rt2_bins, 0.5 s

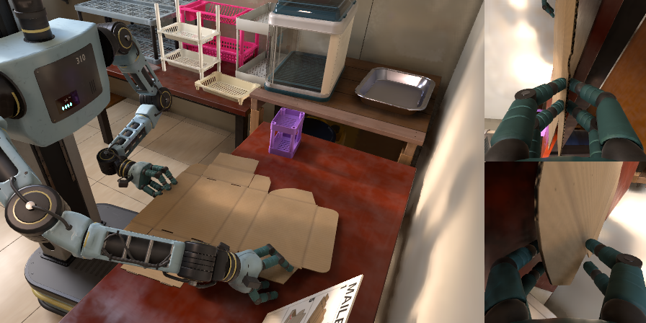R 725 -165 659, 62 51 -60, 27 58 77, 54, tips 18 -35 131, 19 35 131, -19 35 131, -19 -36 131. L 332 46 631, 99 -3 -14, -14 -24 -96, 0, tips 18 8 130, 19 -4 130, -19 -7 130, -19 5 130. Base. Camera 796 -640 1352, -25 75 -61, 94 34 2

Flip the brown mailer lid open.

0 127 132 128 123 122 142 132 128 128 128 128 128 128 128 128 128 128 128 128 128 127 116 177 128 129 255 128 146 142 128 107 149 128 105 150 128 149 150 128 128 128
